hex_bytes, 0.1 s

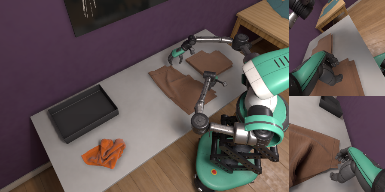R 239 1190 1209, 3 100 -1, -99 3 -12, 49, tips 15 15 125, 21 79 125, 4 79 125, -12 80 122, -27 81 109. L 462 1175 955, -3 100 -2, -60 -3 -80, 33, tips 15 -23 124, 21 -72 125, 4 -71 125, -12 -72 122, -27 -74 109. Base. Camera 1279, 0 80 60, 100 0 0

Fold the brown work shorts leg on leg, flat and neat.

7D18298077F47E47AE7CD80080080080080080080080080080080080080080080080978E8447F27F985EA66800800800800800800800800800800800800800800800800800800
